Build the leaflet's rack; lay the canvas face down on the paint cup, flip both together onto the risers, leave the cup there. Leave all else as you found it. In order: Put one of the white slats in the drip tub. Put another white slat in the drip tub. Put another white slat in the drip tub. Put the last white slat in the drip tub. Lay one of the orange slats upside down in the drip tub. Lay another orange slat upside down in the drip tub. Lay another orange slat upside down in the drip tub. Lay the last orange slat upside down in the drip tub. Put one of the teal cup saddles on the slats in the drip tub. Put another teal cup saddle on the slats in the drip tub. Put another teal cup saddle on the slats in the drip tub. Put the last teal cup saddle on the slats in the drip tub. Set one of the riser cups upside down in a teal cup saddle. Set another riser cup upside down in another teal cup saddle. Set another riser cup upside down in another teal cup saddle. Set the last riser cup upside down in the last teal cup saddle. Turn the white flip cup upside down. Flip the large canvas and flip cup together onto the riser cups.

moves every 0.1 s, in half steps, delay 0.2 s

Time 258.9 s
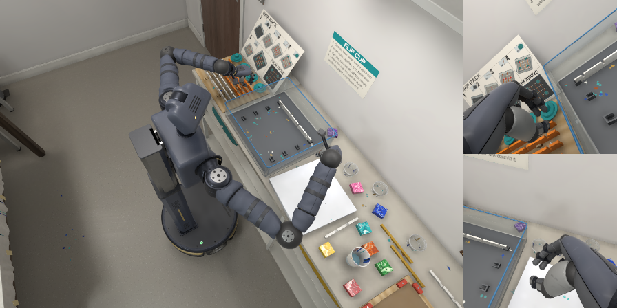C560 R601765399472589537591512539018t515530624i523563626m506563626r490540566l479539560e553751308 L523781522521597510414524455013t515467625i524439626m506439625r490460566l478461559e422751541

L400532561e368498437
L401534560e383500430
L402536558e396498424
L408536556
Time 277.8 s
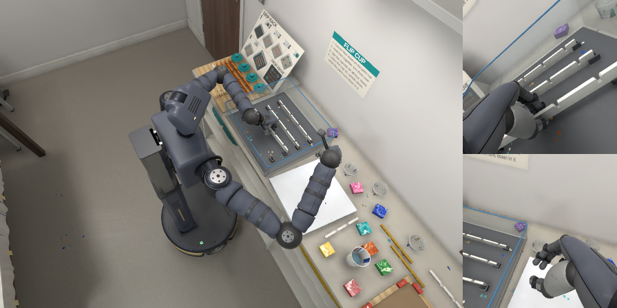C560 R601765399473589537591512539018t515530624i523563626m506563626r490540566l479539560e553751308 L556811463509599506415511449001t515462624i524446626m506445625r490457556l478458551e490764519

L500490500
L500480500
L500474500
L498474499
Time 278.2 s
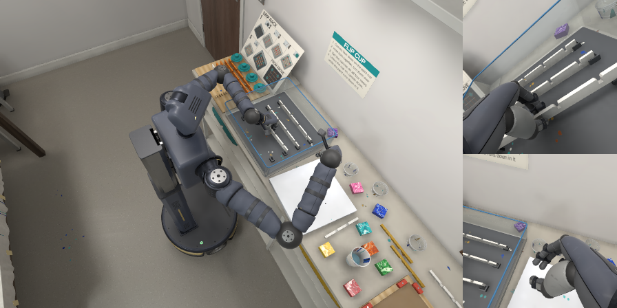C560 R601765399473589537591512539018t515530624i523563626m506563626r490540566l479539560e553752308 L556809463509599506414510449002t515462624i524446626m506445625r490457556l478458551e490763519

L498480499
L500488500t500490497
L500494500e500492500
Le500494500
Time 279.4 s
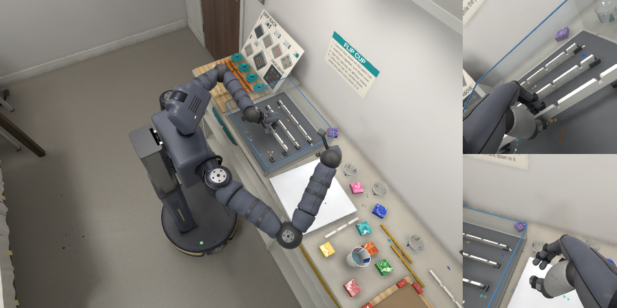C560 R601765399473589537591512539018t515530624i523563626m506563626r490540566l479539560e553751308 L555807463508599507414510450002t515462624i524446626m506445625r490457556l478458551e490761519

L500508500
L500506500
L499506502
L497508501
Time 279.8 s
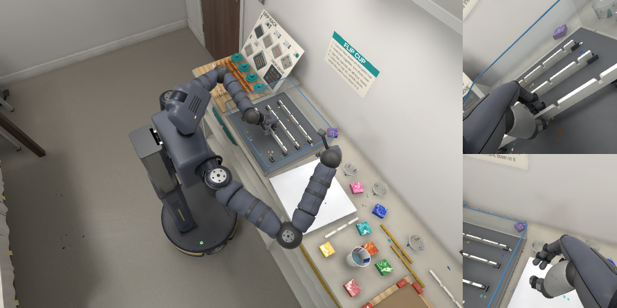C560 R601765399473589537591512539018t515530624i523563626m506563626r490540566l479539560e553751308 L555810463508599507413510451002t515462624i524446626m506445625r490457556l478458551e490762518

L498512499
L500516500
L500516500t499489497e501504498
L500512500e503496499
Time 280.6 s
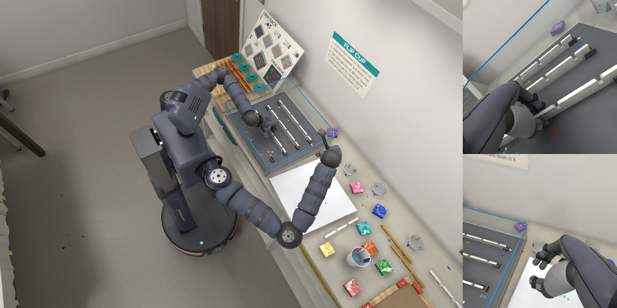C560 R601765399473589537591512539018t515530624i523563626m506563626r490540566l479539560e553751308 L555814463508599507413510451002t515462625i524446626m506445625r490457556l478458551e490764518

Lt500492497i499504498m500504498
Lt500497499i500501499m500501499
L500496500t500501500i500499500m500499500
L499494502t500502500i500498500m500498500
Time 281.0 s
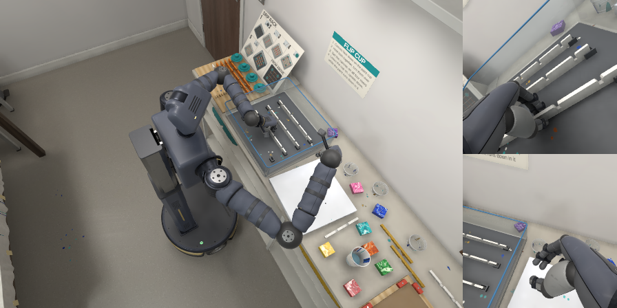C560 R601765399473589537591512539018t515530624i523563626m506563626r490540566l479539560e553751308 L555814463508599507413510451002t515462625i524446626m506445625r490457556l478458551e490765518

L499490502t500503500i500497500m500497500
L498484503t500500499i500499500m500499500
L490470513t500504500i500495500m500496500r500501502l500501501
L480454525t500503500i500496500m500497500l500501504
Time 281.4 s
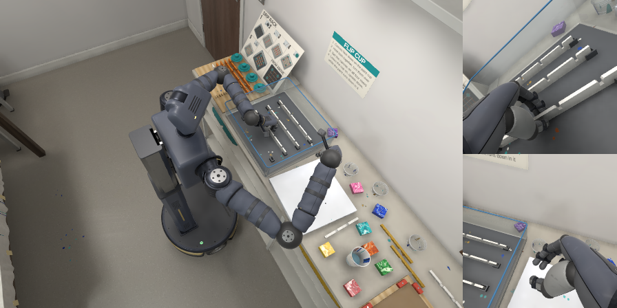C560 R601765399473589537591512539018t515530624i523563626m506563626r490540566l479539560e553751308 L555812463508599507413510451007t515465625i524443625m506442625r490457556l478458551e490764518

L468440546i500497500m500498500r500502506l500501503e461458537
L457430563r500501504l501501505
L451426571l501500503
L448426574r500500502l500499503
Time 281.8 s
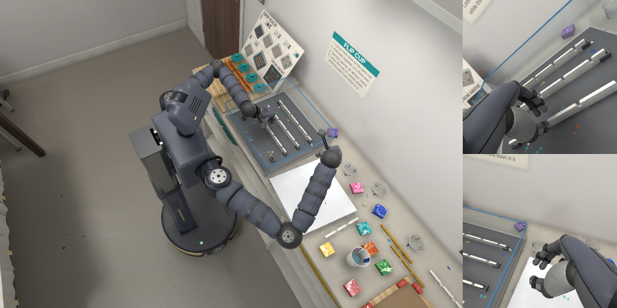C560 R601765399472589537591512539018t515530624i523563626m506563626r490540566l479539560e553751308 L550801471508599507413511451013t515468624i524439626m506439625r490459560l478460554e485758524

L445432576503500499500l500500502
L443442580502502497500r500500502e396474540
L440462585501502494500r500500502e377484538
L435478592502502492500r500500502l501500501
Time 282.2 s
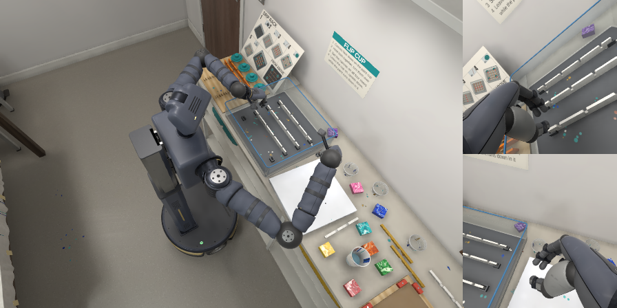C560 R601765399472589537591512539018t515530624i523563626m506563626r490540566l479539560e553752308 L538786487509599508413512451013t515468624i524439626m506439625r490459563l478460558e466751535

L430492598503504490500r500500502
L429500599504504489500l501501501
L429504599504502489500
L431510599503502490500
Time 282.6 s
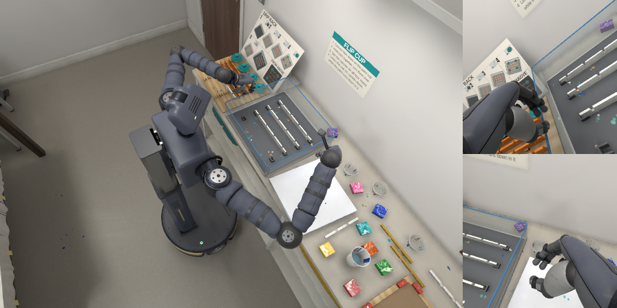C560 R601765399472589537591512539018t515530624i523563626m506563626r490540566l479539560e553751308 L524781508516598510413519454013t515468624i524439626m506439625r490459565l479460559e435750542

L433522595501502494500
L434532594502500497500
L435538592501500498500
L437540588e424496456
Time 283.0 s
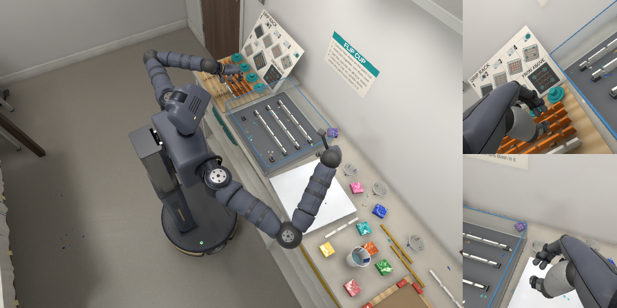C560 R601765399473589537591512539018t515530624i523563626m506563626r490540566l479539560e553751308 L509785529523597511414525456013t515468624i524439626m506439625r490460566l479461559e401751535

L442542584
L450544575
L464546553
L479544532
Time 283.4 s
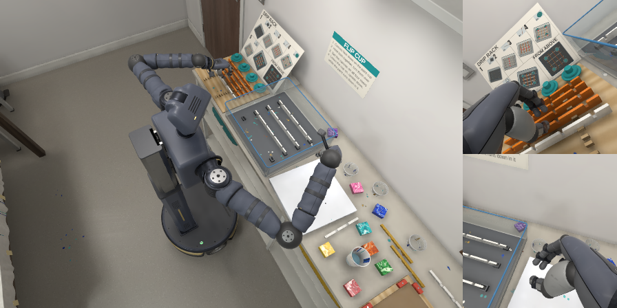C560 R601765399473589537591512539018t515530624i523563626m506563626r490540566l479539560e553751308 L495794549523597512414526456013t515468624i524439626m506439625r490460566l479461559e384750525

L489534514
L497522505
L500510500
L501502498
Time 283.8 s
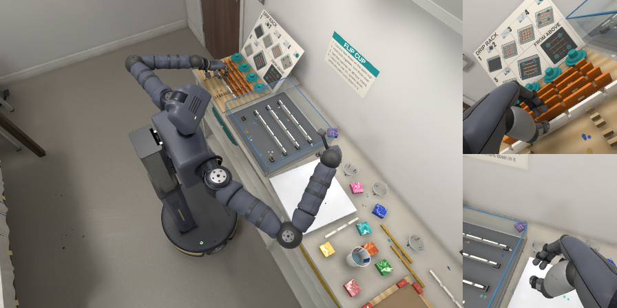C560 R601765399473589537591512539018t515530624i523563626m506563626r490540566l479539560e553751308 L491803555523597511414526456013t515468624i524439626m506439625r490460566l479461559e381749522

hold
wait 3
L502498501
hold
hold
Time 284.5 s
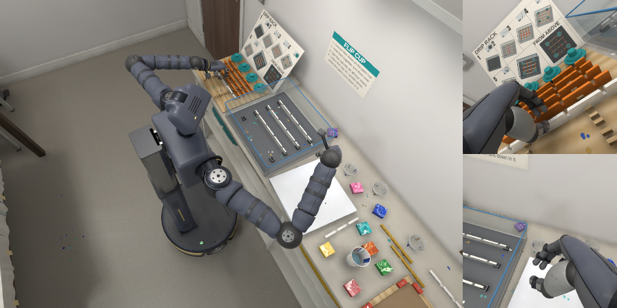C560 R601765399473589537591512539018t515530624i523563626m506563626r490540566l479539560e553751308 L491803555523597512414526456013t515468624i524439626m506439625r490460566l479461559e381749523

hold
L500506500
L500512500
L500520500
L500526500
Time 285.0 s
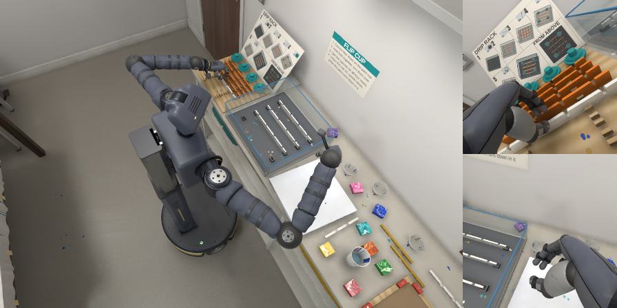C560 R601765399473589537591512539018t515530624i523563626m506563626r490540566l479539560e553751308 L491804555523597512414526456013t515468624i524439626m506439625r490460566l479461559e382749523

L500526500
L498522499t500495500i500505500m500504500
L498516499i500506500m500505500
L500508500t500495500i500506500m500505500
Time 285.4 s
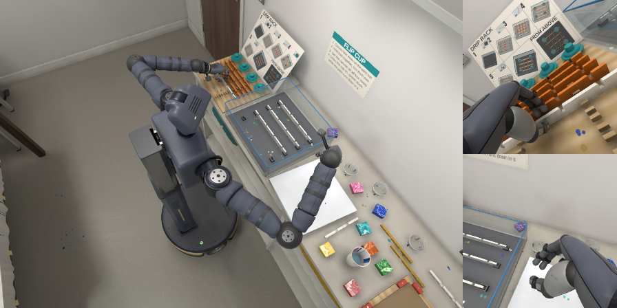C560 R601765399473589537591512539018t515530624i523563626m506563626r490540566l479539560e553751308 L491809555523597512414526456013t515468624i524439626m506439625r490460566l479461559e383749524

Lt500495500i500506500m500505500
L500502500t501500500i500501500m500503500
Lt501496498i499503498m500502498
Lt501491496i498505497m500503497r500500498l500500498
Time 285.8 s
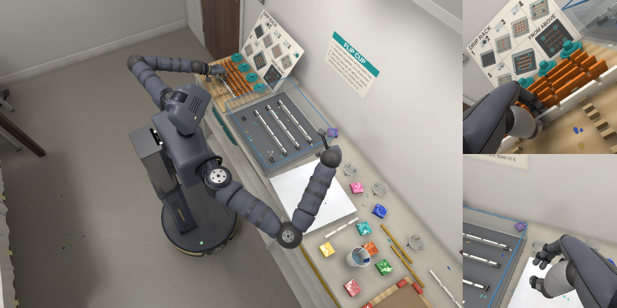C560 R601765399473589537591512539018t515530624i523563626m506563626r490540566l479539560e553751308 L491811555523597512414526456003t515463625i525445627m506445626r490460566l479461559e383749524

Lt501488496i498506497m500505497r500500497
Ll501500497
Lr500500497
Lr500500497l501499497
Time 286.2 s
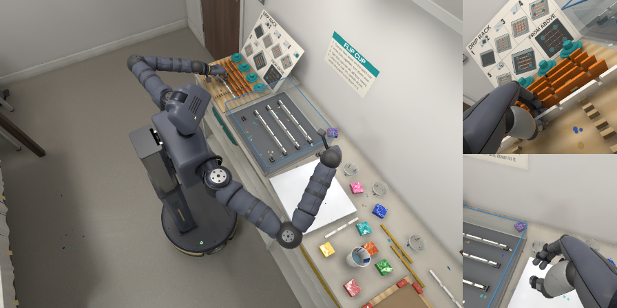C560 R601765399473589537591512539018t515530624i523563626m506563626r490540566l479539560e553751308 L491811555523597512414526456002t515462624i524445625m507445625r490460564l479461558e383749524

L500498500
L500494500r500500497l500500498
L500484500l500500498
L500466500r500499497l500500498
L503448499
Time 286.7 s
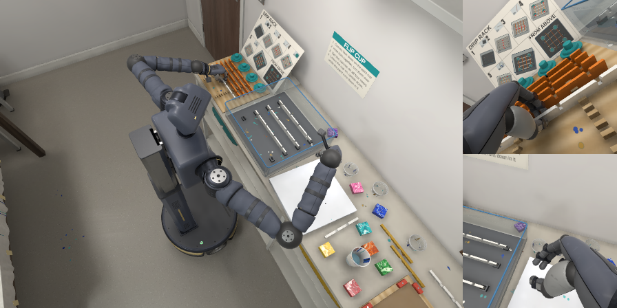C560 R601765399473589537591512539018t515530624i523563626m506563626r490540566l479539560e553751308 L491811555523597512414526456002t515462624i523445625m507445625r490460560l479460554e383749524

L512426496r500499498l500499498
L524412491
L536408482
L546412474r500498499l500499499
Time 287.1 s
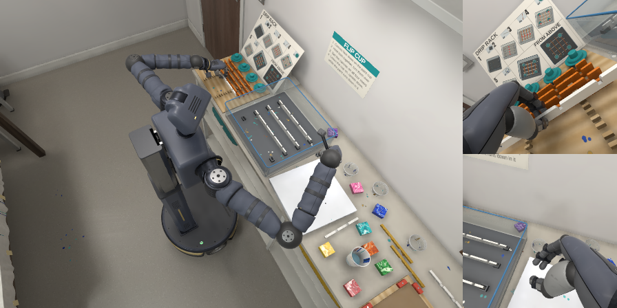C560 R601765399473589537591512539018t515530624i523563626m506563626r490540566l479539560e553751308 L492799555523597512414526456002t515462624i523445625m507445625r490459557l479460552e382748523

L549430453499500502500
L551454430497500505500
L553476408498500508500
L554490390497500510500
